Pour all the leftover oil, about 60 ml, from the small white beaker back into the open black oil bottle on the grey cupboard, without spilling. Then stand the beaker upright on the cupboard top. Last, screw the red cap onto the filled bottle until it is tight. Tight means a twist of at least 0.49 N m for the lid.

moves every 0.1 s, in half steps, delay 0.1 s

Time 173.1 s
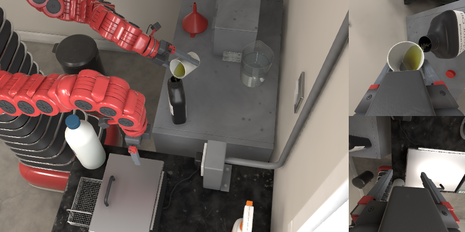C561 R460774368500600500483500402080e411708377 L499779444580558489442581509063e422762490

L497494503504500496500
L498494504504500496500
hold
L499496501503500497500
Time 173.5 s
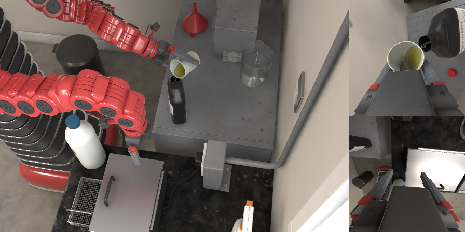C561 R460774368500600500482500402080e411708377 L499779444582557491444582512063e422762489

L499496501503500497500
L499494501504500496500
L497494503504500496500
L497494503504500496500
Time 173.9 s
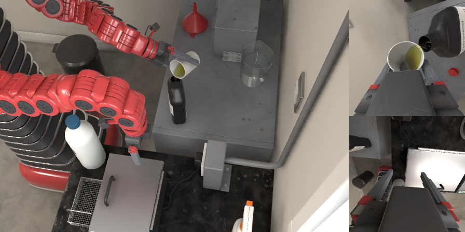C561 R460774368500600500483500402080e411708377 L499779444582556492445583513063e421762489

L497494503504500496500
hold
L497494503504500496500
hold
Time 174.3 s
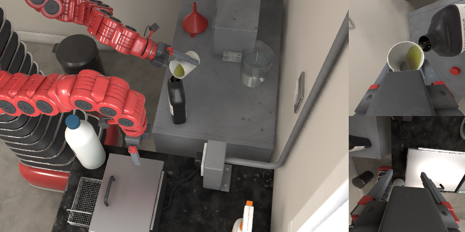C561 R460774368500600500483500402080e411708377 L499778444584554493447583515063e421762488

L499494501504500496497
L499494501504500496500e496506490
L499494501504500496500e495512486
L497496503504500496500e495514486
